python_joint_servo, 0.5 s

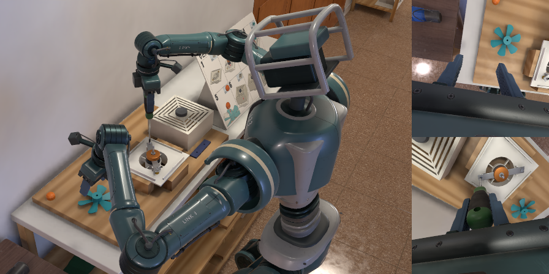R joints 100 3 -81 69 -85 103 -166, 488 36 246, 1 -1 -100, -80 60 -1, 31. L joints 72 88 -53 126 -94 89 41, 390 375 226, 37 2 -93, 6 -100 0, 60. Torso joints 417. Base. Camera -382 1054 1220, 42 -65 -63, -81 -58 6
right.servo_j([1.743, 0.048, -1.413, 1.200, -1.480, 1.796, -2.896])
right.gripper.move(0.031)
left.servo_j([1.256, 1.540, -0.928, 2.206, -1.633, 1.553, 0.720])
left.gripper.move(0.060)
torso.move(0.417)
base.move(0.000, 0.000, 0.000)

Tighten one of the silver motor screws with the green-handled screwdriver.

right.servo_j([1.739, 0.040, -1.423, 1.190, -1.483, 1.792, -2.783])
right.gripper.move(0.025)
left.servo_j([1.256, 1.538, -0.928, 2.204, -1.634, 1.554, 0.720])
